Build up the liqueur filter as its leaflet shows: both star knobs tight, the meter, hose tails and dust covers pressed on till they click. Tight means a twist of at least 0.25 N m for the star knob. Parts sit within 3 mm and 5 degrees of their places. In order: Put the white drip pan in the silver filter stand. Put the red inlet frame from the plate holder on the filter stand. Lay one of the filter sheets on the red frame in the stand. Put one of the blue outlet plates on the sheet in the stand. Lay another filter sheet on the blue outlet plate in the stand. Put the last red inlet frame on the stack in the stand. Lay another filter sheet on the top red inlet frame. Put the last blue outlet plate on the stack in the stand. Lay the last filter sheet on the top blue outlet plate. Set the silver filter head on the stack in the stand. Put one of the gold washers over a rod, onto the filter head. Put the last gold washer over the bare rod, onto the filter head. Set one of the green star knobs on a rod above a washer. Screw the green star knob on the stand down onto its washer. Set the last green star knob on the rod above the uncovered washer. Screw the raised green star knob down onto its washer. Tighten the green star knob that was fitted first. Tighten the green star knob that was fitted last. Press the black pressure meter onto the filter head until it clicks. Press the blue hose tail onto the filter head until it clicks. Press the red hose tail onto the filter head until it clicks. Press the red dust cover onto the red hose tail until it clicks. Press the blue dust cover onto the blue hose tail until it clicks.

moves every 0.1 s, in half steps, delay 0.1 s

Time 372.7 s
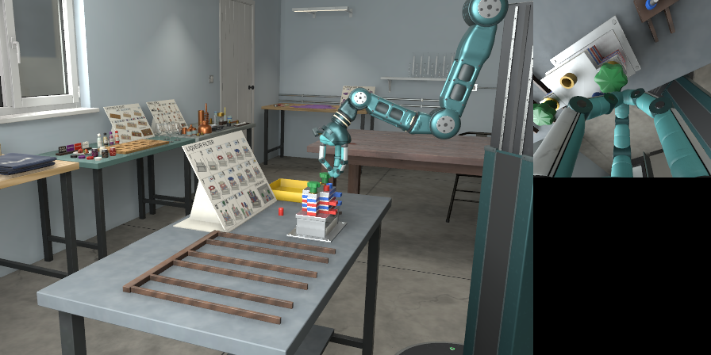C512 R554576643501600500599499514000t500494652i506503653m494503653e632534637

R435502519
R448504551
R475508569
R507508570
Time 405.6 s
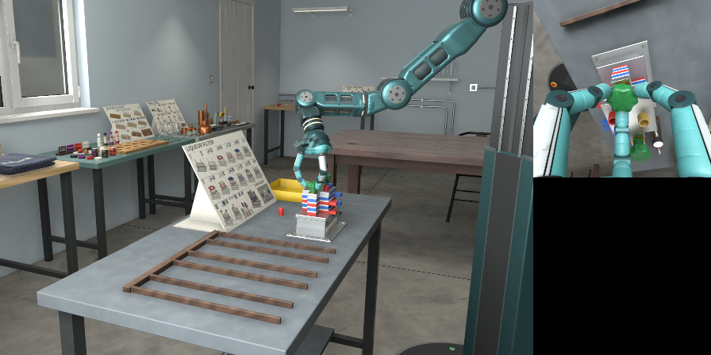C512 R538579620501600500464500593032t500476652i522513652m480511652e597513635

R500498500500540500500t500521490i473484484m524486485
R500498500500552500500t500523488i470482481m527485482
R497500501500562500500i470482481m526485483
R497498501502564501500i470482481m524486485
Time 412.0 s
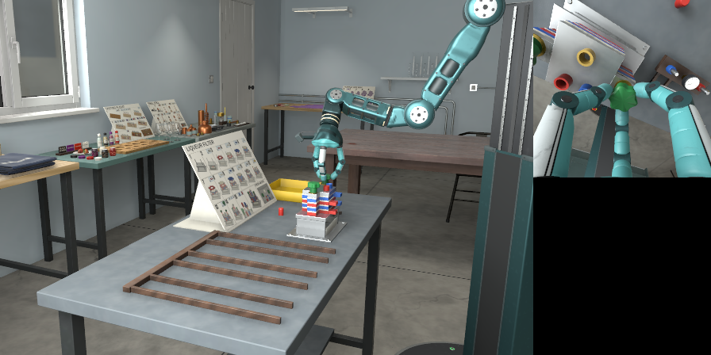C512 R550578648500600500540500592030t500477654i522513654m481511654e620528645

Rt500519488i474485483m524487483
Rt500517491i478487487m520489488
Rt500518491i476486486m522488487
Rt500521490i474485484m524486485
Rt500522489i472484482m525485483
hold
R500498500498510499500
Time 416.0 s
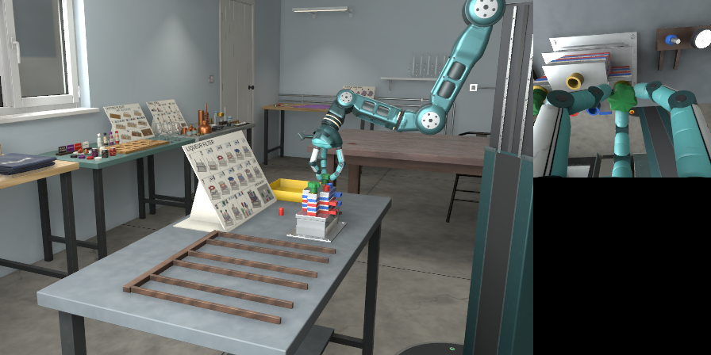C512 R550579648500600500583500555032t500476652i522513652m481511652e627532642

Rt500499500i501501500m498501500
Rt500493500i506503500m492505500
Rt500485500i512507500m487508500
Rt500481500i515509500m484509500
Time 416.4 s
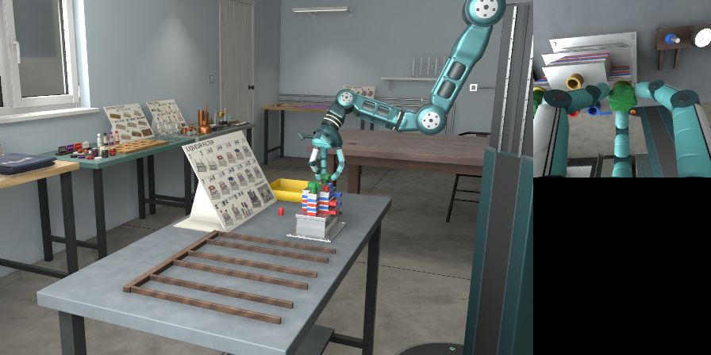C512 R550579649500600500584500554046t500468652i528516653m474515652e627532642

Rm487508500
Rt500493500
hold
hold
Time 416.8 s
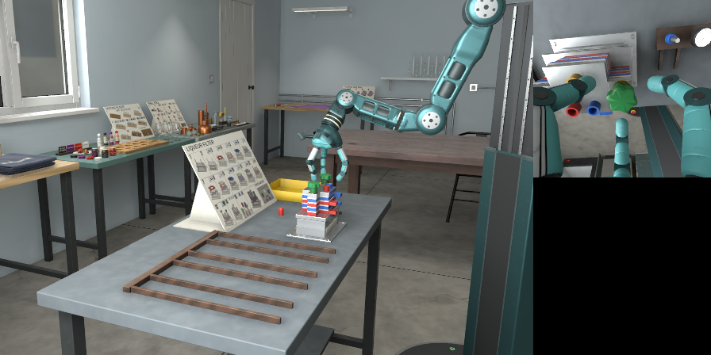C512 R550579648500600500584500554074t500455652i539523653m461522652e627532642

hold
R502492501
R501470505
R503458523500498500500
R505470561500496500500
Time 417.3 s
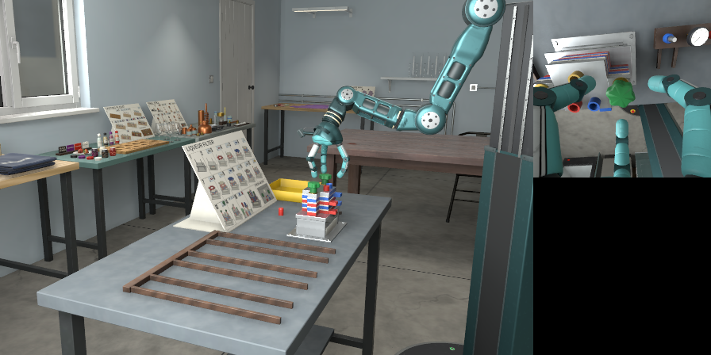C512 R550575649500600500584500554074t500455652i539523653m461523652e627532642

R508496596500496500500
R510522608500496500500
R511544607500494500500
R509566594500494500500
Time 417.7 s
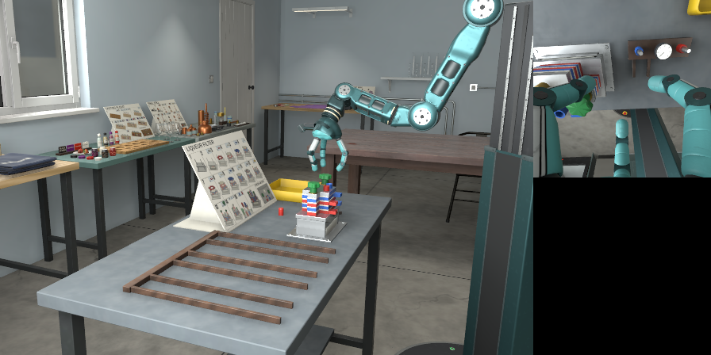C512 R552576669500600500582500557074t500455652i539523653m461523652e625530649

R507576581500496500500
R507574567
R507562555502498501500
R504546540
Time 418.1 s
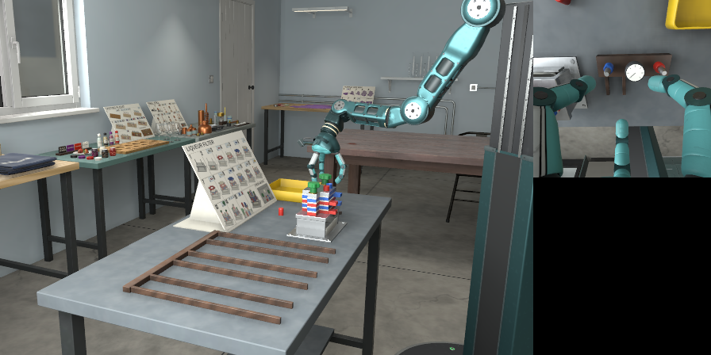C512 R553592686500600499581500559074t500455652i539523653m461523652e621526659

R503528525502498501500
R501512510
hold
hold
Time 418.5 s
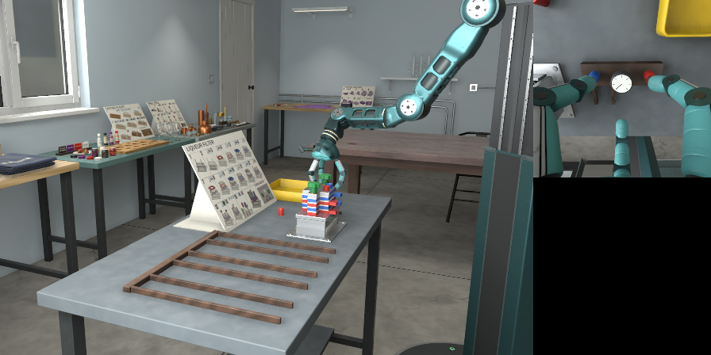C512 R554596690500600500580500560074t500455652i539523653m461523652e620524662

hold
hold
R500516500t500504500i496498500m504498500
R499532502t500510500i491495500m509495500
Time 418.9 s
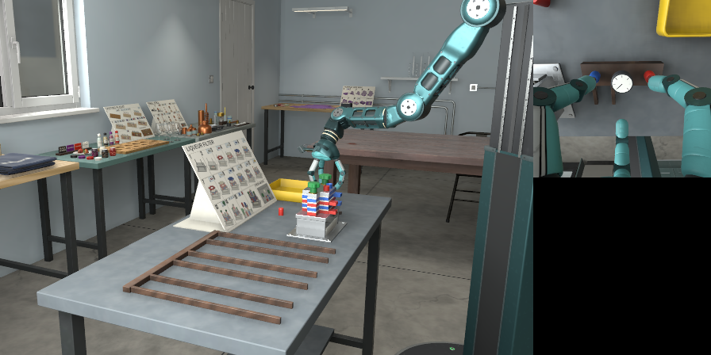C512 R554597690500600500580500560073t500455652i539522653m461522652e619524662

R499540502t500512500i490494500m510494500
R497540501t500512500i489494500m510494500
R497536501t500512500i489494500m510494500
R499528502t500512500i489494500m510494500
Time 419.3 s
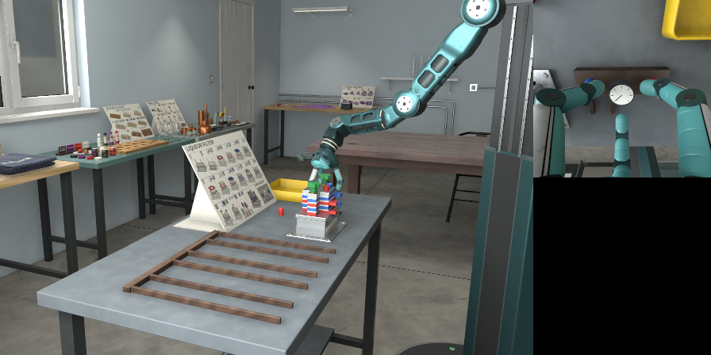C512 R553606690500600500580500560045t500470653i527515653m473516652e616521665

R499514502t500512500i489494500m510494500
Rt500512500i489494500m511494500
Rt500504498i494496497m505497498
R503502499t500514493i482489489m518490490
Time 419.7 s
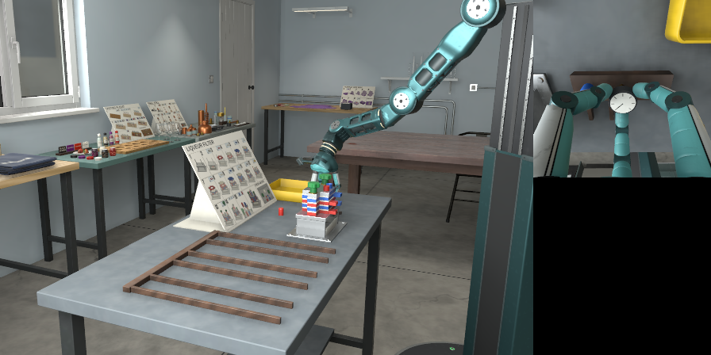C512 R553607690500600500580500560032t500477654i521512655m479512654e615520665

Rt500523486i471483479m528484480
Rt500525485i468482477m531482478
Ri469482478
Rt500524487i469482479m530483480
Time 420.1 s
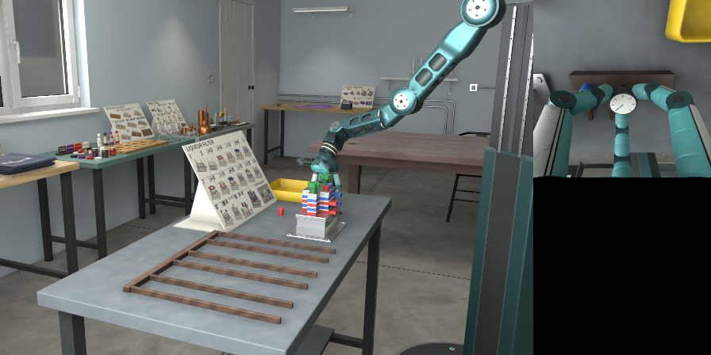C512 R553608690500600500580500560029t500478652i520511652m480512652e615520665

hold
hold
R498484499
R498468499
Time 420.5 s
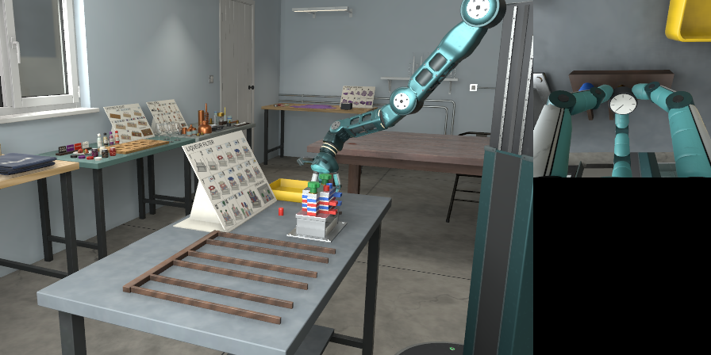C512 R553607690500600500580500560029t500478652i520512652m480512652e615520665

R498456492500498500500
R497448477
R488436453
R481424435
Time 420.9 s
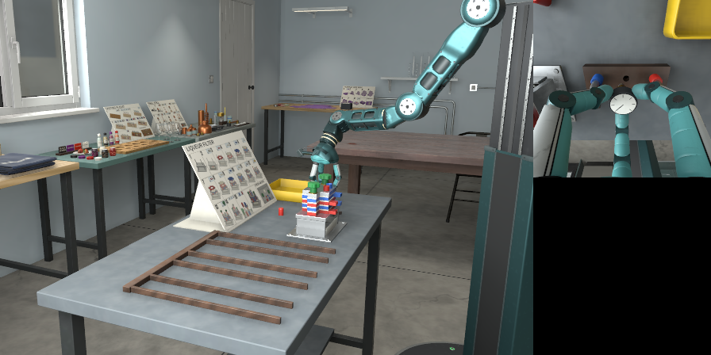C512 R552595685499600500580500561029t500479652i520511652m480512652e620525659

R477414421
R477410418
R476408416
R476408416
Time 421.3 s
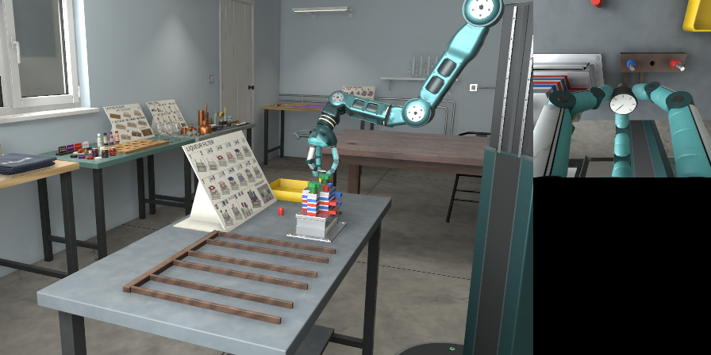C512 R548579670499600500580500561029t500479652i520511652m480512652e621528653

R475414413
R473426409
R472462404
R472502404
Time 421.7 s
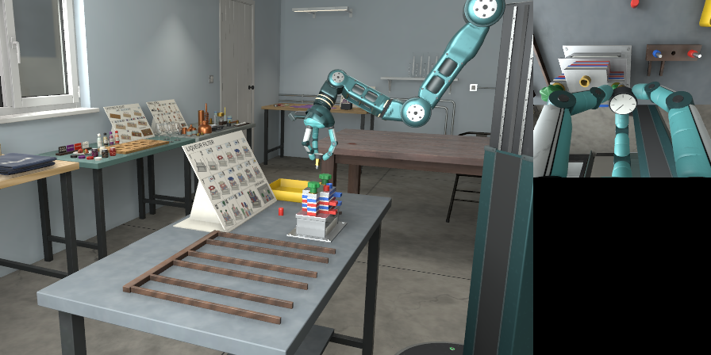C512 R542562649500600500580500560029t500479652i520511652m480512652e616527644

R477532421
R485538447
R494526475
hold
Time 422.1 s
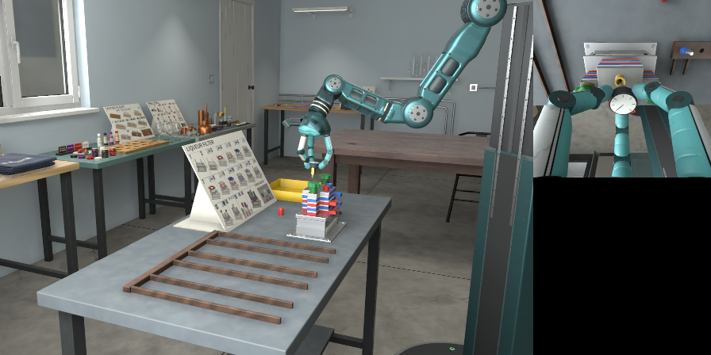C512 R538568636500600500580500560029t500479652i520511652m480512652e616527639

R500500500
hold
R500500500
R502504501
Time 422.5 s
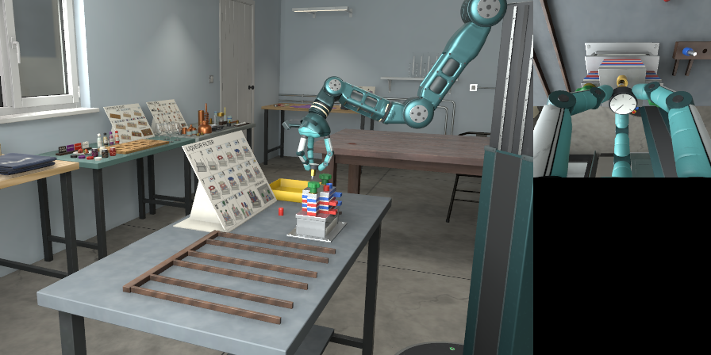C512 R538568636500600500580500561029t500479652i520511652m480512652e616527639

R502508501
R502510501
R502510501
R502510501
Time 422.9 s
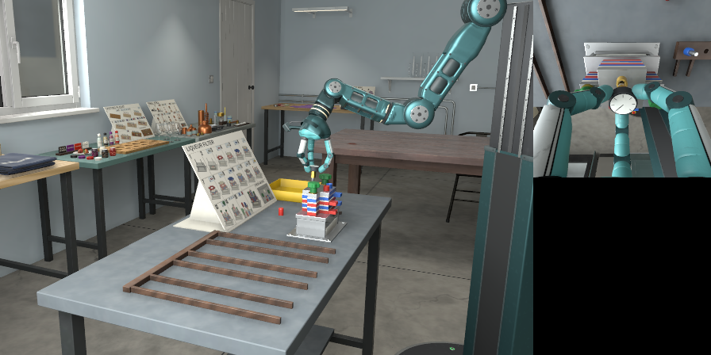C512 R539570637500600500580500561029t500479652i520511652m480512652e617527639

R502510501
R501510498
R501510498
R500510500
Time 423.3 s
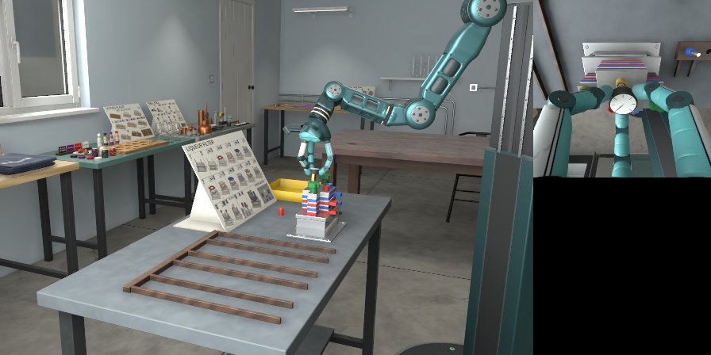C512 R539573637500600500580500561029t500479652i520511652m480512652e617528639

R500510500
R500510500t500523488i469483478m531483479
R500510500
R500510500
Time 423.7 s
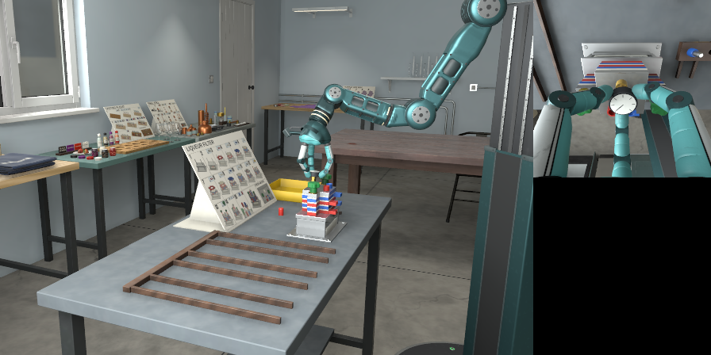C512 R539574637500600500580500561029t500478652i520511652m480512652e617528639

R500512500i469483479m531484480
hold
hold
R501508503
R501504503
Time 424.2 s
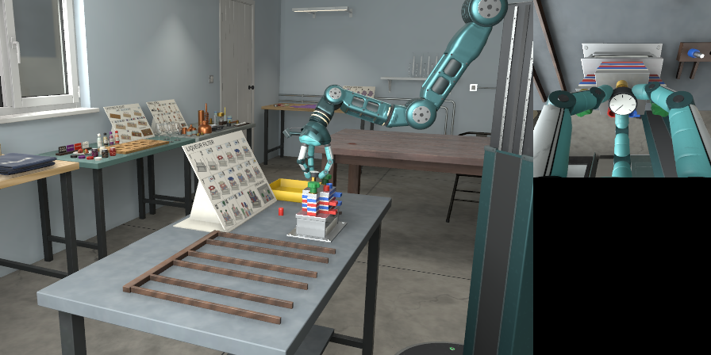C512 R539575636499600500580501561029t500478652i520511652m480512652e617528639

R501500503
R502496501
hold
hold
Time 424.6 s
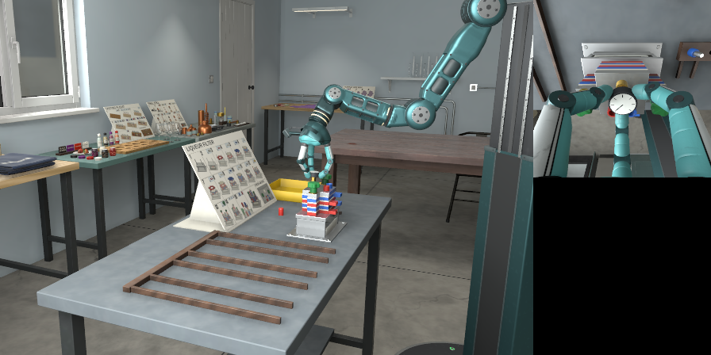C512 R539574636500600500580500561029t500478652i520511652m480512652e617528639

hold
Rt500512495i483491492m517491492
Rt500501500i499500500m501500500
Rt500499500i501500500m499500500
Rt500499500i501501500m499501500
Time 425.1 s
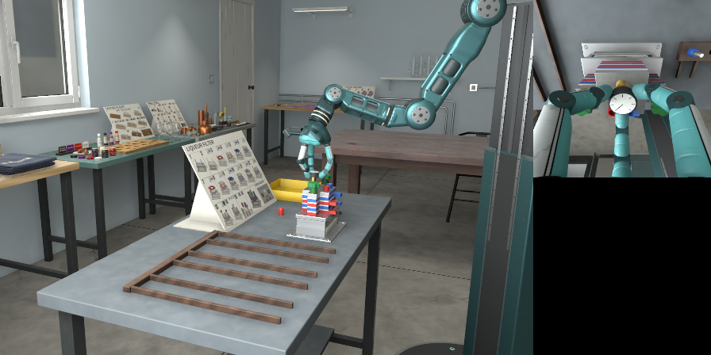C512 R539574636500600500580500561032t500477653i521512653m479512652e617528639

Rt500499499i501501499m499501499
Rt500499499i502501500m498501500
Rt500495499i505503500m495503500
Rt500494499
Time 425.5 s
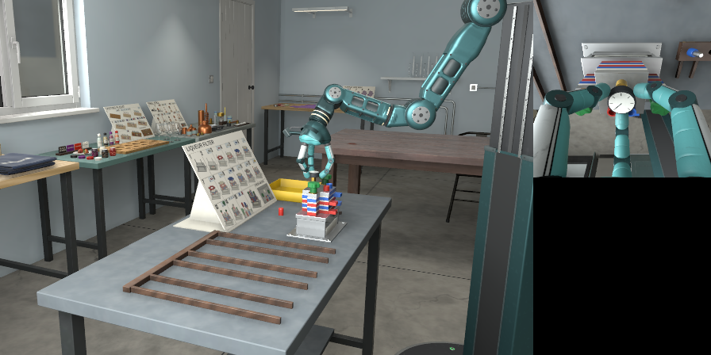C512 R539574637500600500580500561036t500474652i523513652m477513652e618528639

Rt500495500
hold
Rt500500501
hold
R499490502
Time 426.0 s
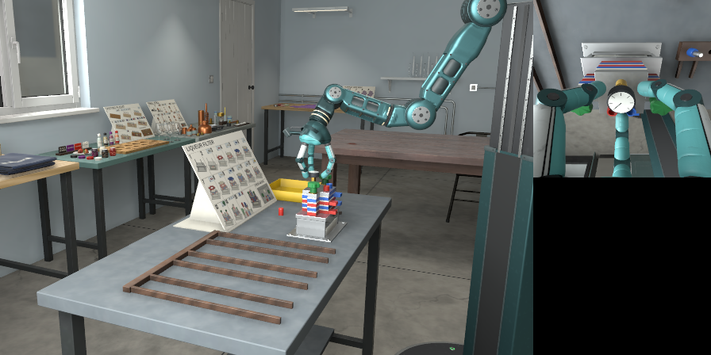C512 R539574637500600500580500561046t500469652i527515653m473516652e618528639

R499472502
R504462516500506500500
R511464544500516500500
R517476573500526500500
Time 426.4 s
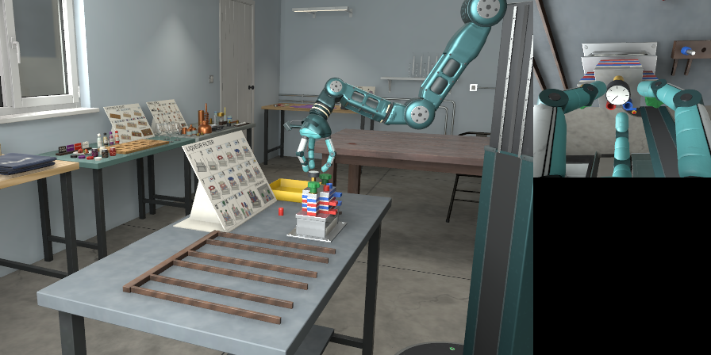C512 R540568641499600500583501556046t500469653i527516653m473516652e617528641

R522490595500534500500
R524516603501538498500
R522548595501534498500
R518576579500528500500
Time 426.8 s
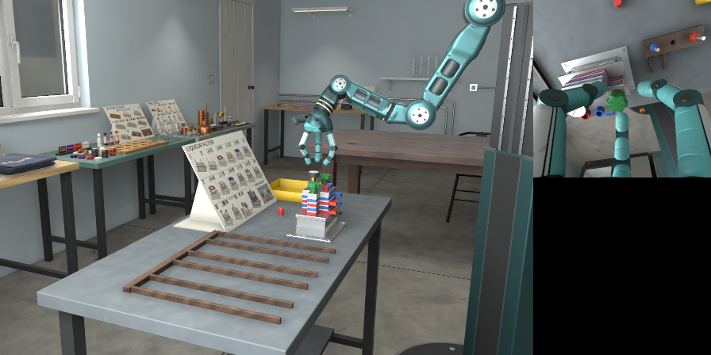C512 R544571661500600500594500534046t500469653i527516653m473516652e621529646

R515590568500526500500
R513590559502522501500
R513582552502518501500
R510566541502514501500
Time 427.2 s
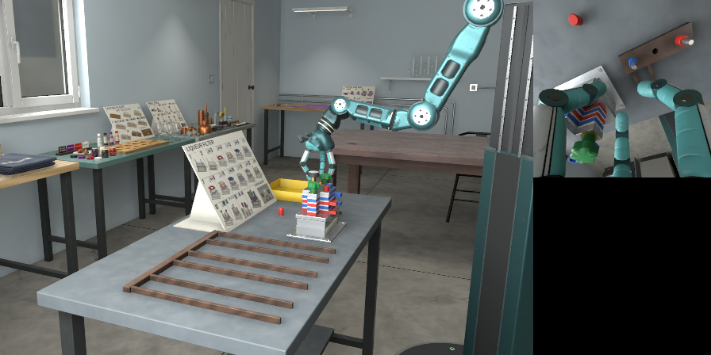C512 R548589674500600499598500518046t500469653i527516653m473516652e625530649

R506546529502510501500
R501528517502506501500
hold
R500502500
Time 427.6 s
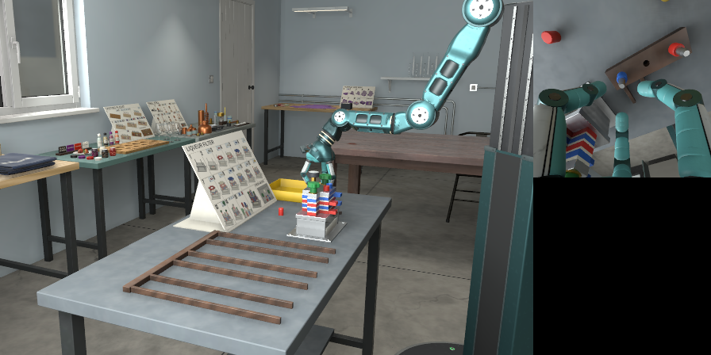C512 R548596678500600500599500513046t500469653i527516653m473516652e624529651

hold
hold
R500524500t500505500i496497500m504498500
R500548500
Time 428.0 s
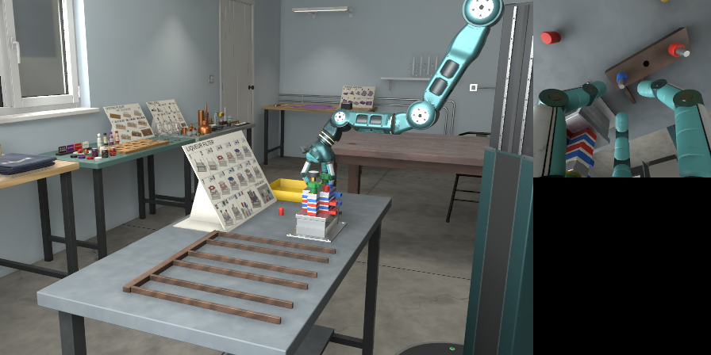C512 R548596678500600500599500513046t500469653i527515653m473516652e624529651

R500554500t500505500i496497500
R500546500t500505500i495497500m504498500
R500526500t500505500m504498500
R501508498t500505500i495497500m504498500
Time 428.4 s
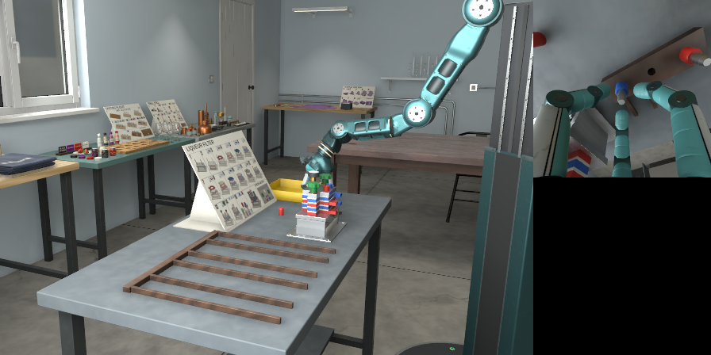C512 R548607678500600500599500513032t500477653i521512653m478513652e622528652

Rt500505500i495497500m504498500
R503500499t500505500i495497500m504498500
Rt500505500i495497500m504498500
Rt500505500i495497500m504498500
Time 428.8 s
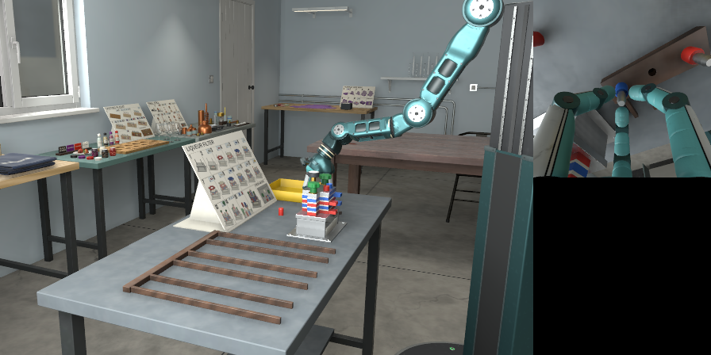C512 R549607678500600500599500513021t500483653i515509653m482510652e622528652

Rt500505500i495497500m504498500
Rt500505500i495497500m504498500
R500500500t500505500i495497500m504498500
Rt500501500i497498500m504498500
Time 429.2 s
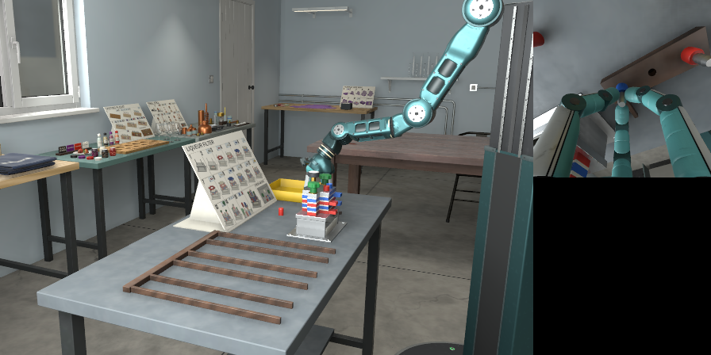C512 R549607678500600500599500513011t500488653i511506653m486508652e622528652

Ri499500499m504498500
Rm504498500
Rm505497500
Rt500507496i491495495m506496496
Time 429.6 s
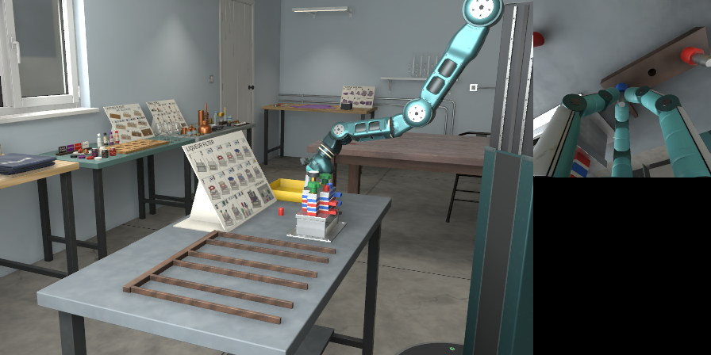C512 R548607678500600500599500513009t500487653i511506653m490506653e622528652

Rt500515492i480488488m516491489
Rt500520489i475485483m521488484
Rt500518490
hold
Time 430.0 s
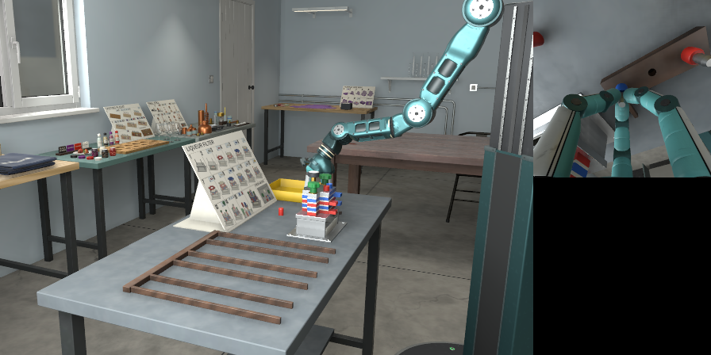C512 R549607678500600500599500513005t500490652i509505652m491505652e622528652

hold
hold
R500484500
R501468498
R506454490
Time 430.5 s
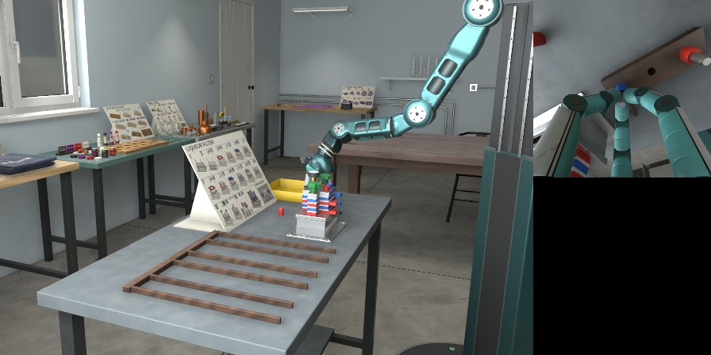C512 R549604678500600500599500513005t500489652i509505652m491505652e623529651

R515446479500496500500
R530432457500492500500t500519489i475485482m522488484
R542418441501488498500t500521487i473484479m524486481
R551408430499486497500t500523486i470482476m527485478
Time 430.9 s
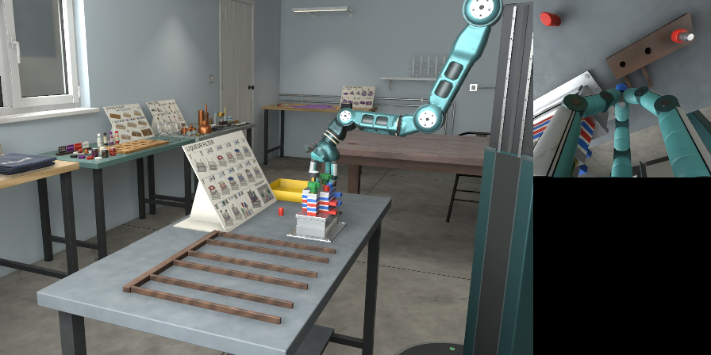C512 R554590670499600501598501518005t500490652i509505652m491505652e632533646

R550406425498484499500t500524485i469481474m528484477
R538412418498482499500
R520422409499480497500m528485477
R480446404499476497500
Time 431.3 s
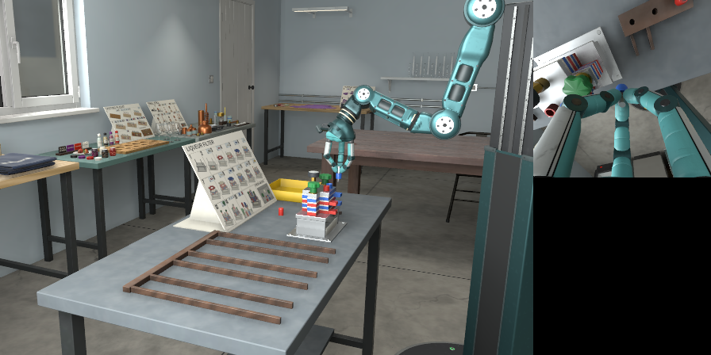C512 R562571653499600501595501530004t500490652i509505652m491505651e639535640

R445474404498474499500
R438494421498478499500
R452504443498484499500
R474506470
